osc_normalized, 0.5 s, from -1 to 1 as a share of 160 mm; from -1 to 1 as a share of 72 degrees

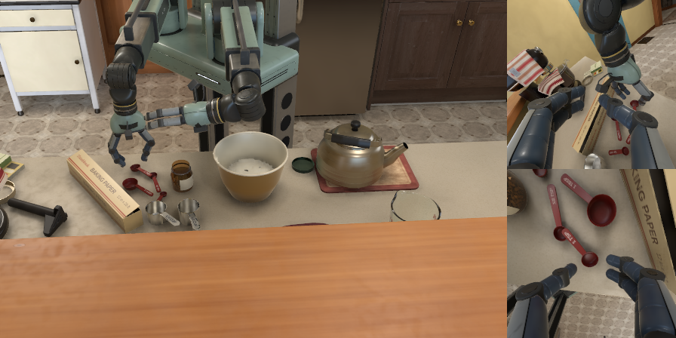R 502 203 41, 4 3 -100, 84 -54 2, 42, tips 0 -30 145, 12 29 147, -12 29 147. L 506 326 211, 52 -80 -28, -76 -29 -58, 20, tips 0 19 145, 12 -18 147, -12 -18 147. Camera 1155 1197 895, -60 -51 -61, -65 76 1

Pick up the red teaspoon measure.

[0.007, 0.026, 0.012, -0.023, 0.017, 0.355, 0.33, 0.000, 0.000, 0.000, 0.000, 0.000, 0.000, 0.000, 0.000, 0.000, 0.000, 0.000, 0.000, 0.000, 0.000, 0.000, 0.68, 0.000, 0.000, 0.000, 0.000, 0.000, 0.000, 0.000, 0.000, 0.000]
